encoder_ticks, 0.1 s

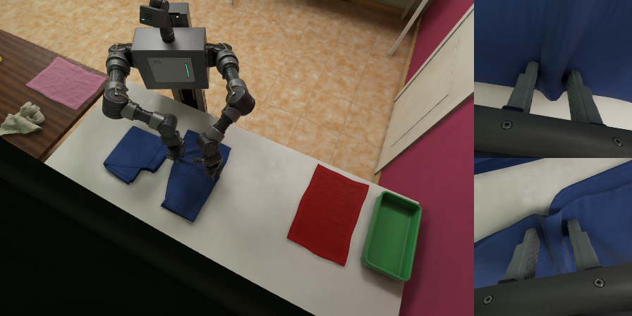R joints 103 -6 -113 82 -67 15 117, 516 21 17, 1 0 -100, -89 46 0, 34. L joints 105 17 -125 76 -63 21 -147, 617 212 17, 0 0 -100, -89 46 0, 34. Torso joints 624. Base. Camera 1158 307 1272, -45 2 -89, 2 100 1
3216,1979,757,2986,1289,2223,3376,34,3240,2238,621,2916,1337,2284,374,34,624,0,0,2048

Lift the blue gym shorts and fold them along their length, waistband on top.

3214,1977,754,2980,1289,2224,3372,34,3237,2236,619,2911,1337,2287,371,33,624,0,0,2048
